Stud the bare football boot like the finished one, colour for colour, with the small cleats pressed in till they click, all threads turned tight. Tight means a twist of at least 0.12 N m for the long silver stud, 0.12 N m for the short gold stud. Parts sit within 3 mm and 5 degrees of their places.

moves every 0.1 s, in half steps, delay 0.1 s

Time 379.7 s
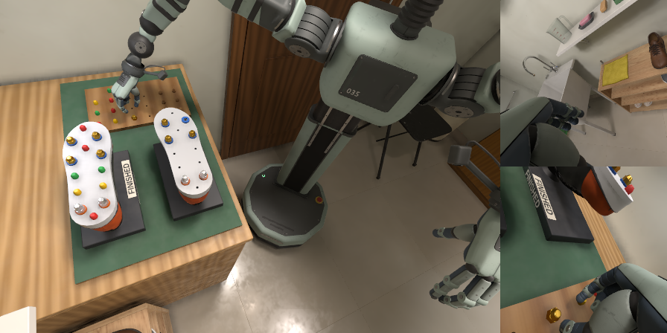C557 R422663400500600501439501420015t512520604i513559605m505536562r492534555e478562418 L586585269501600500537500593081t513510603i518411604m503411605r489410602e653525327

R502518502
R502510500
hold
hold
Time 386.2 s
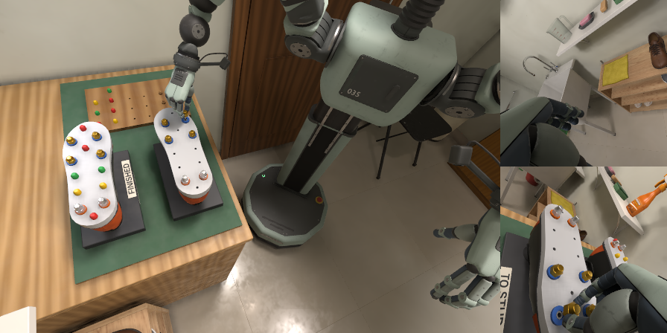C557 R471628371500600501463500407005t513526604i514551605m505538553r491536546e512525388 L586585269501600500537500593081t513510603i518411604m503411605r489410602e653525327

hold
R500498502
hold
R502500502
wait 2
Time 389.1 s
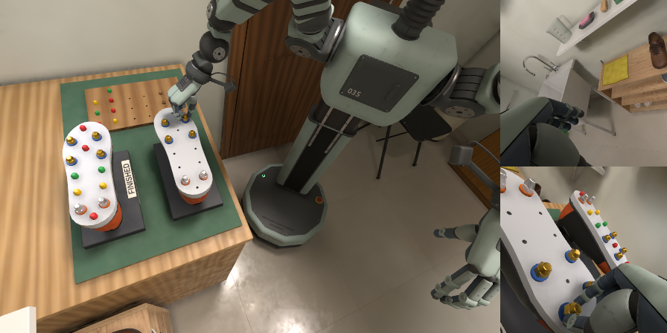C557 R471632371500600501407500463004t512527604i513551606m505538553r491536546e532531364 L586585269501600500537500593081t513510603i518411604m503411605r489410602e653525327

R504502502500582500500e589526454
R504502502500590500500e559508483
R502502502500600500500e520494504
R502502500500606502500e479486516
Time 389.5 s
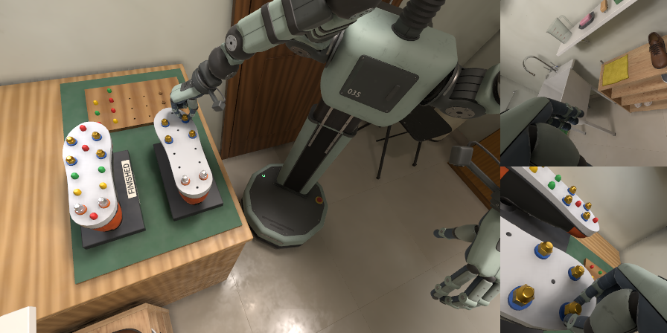C557 R471632371500600500404500529004t512528604i513551606m505538553r491536546e544532359 L586585269501600500537500593081t513510603i518411604m503411605r489410602e653525327

R502502498500608502500e461496509
R502502498500608500500
R502500500500606500500
R502500498500606500500
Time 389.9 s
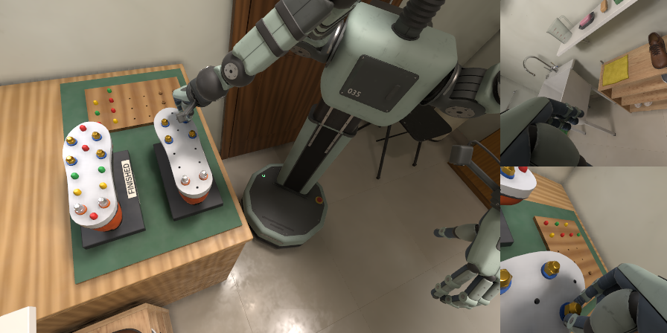C557 R472632371499600500455499589004t512528604i513551606m505538553r491536546e535533361 L586585269501600500537500593081t513510603i518411604m503411605r489410602e653525327

R502502500500606498500
R500500500498604498500
R500500500498604500500
R500500500500606500500
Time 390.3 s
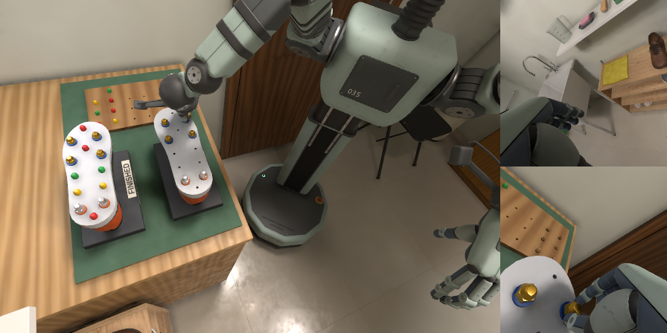C557 R471632371499600500532500595004t512528604i513551606m505538553r491536546e515535368 L586585269501600500537500593081t513510603i518411604m503411605r489410602e653525327

R498500502500606498500t502508498i501490497
R498500502498606498500t501503499i501496499
R498500502498604500500t500499500i500501500e406532618
R500500502500570498500
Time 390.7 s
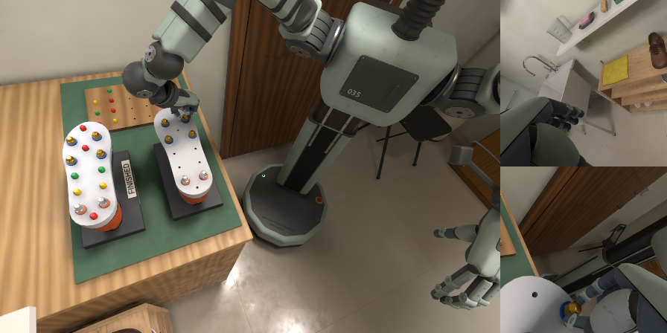C557 R471632371499600501585500552005t512527604i513552606m505538553r491536546e494540390 L586585269501600500537500593081t513510603i518411604m503411605r489410602e653525327

R500500502500528498500
Rt501499500i500500499
Rt501497500i500501500
Rt500494500i500505499m500500502r500499502
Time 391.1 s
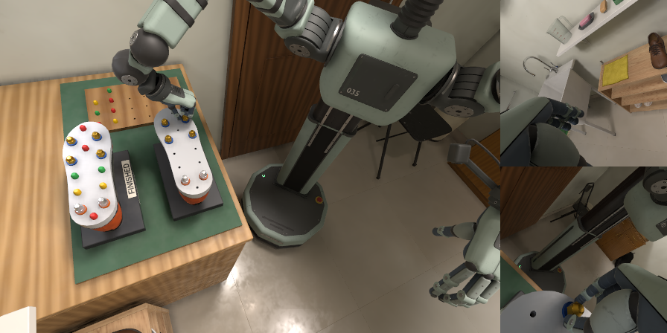C557 R471633371500600501595500532008t512526604i513555606m505538553r491536546e491541394 L586585269501600500537500593081t513510603i518411604m503411605r489410602e653525327

Rt500495500i500506499m500498503r500499504
R502498504i500504499m500500505
R504498504500484500500i500501500m500500505r501499505
R504498502500442502500m500500505r501499505e534492431
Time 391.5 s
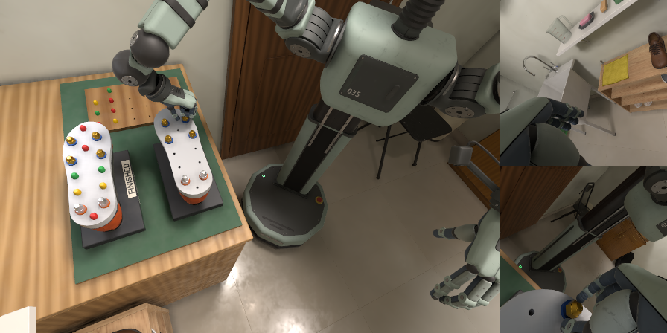C557 R471633371500600501594500534014t512521604i513560605m505537557r491535550e492541393 L585585269501600500537500593081t513510603i518411604m503411605r489410602e653525327

R506498500500408502500m500500504
R508498497500396502500t500499500m500500502r500500503
R506498500500394502500i500499500m500500502
R504498504500394500500r500500501e592480430
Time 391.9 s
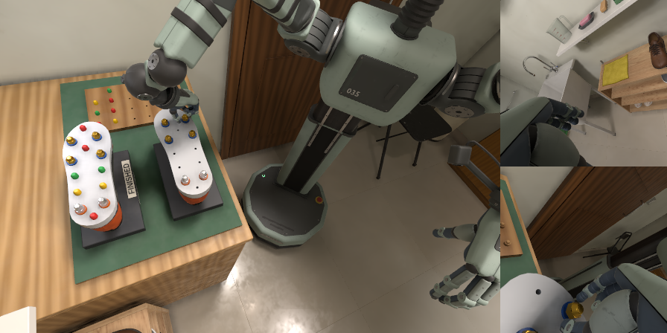C557 R471633371499600500551500586015t512521604i513559605m505537561r492534555e508536374 L586585268501600500537499593081t513510603i518411604m503411605r489410602e653525327

R502498506500396500500
R502498504500396500500
R502498502500394502500
R502498500500394502500
